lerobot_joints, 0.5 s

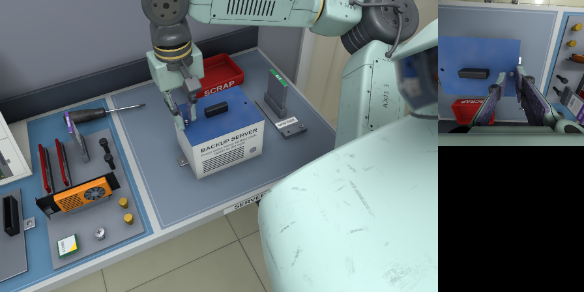R joints 45 114 -65 113 123 -101 75, 582 127 134, 0 0 -100, -4 100 0, 18. Torso joints 562. Camera 104 249 611, 60 -24 -77, -42 -91 -4
{"j1.pos": 45.2, "j2.pos": 114.1, "j3.pos": -64.6, "j4.pos": 113.5, "j5.pos": 122.9, "j6.pos": -101.5, "j7.pos": 75.0, "grip.pos": 15, "t1.pos": 561.5}

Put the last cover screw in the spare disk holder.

{"j1.pos": 44.0, "j2.pos": 112.2, "j3.pos": -63.6, "j4.pos": 113.5, "j5.pos": 121.8, "j6.pos": -103.2, "j7.pos": 67.6, "grip.pos": 0, "t1.pos": 561.5}
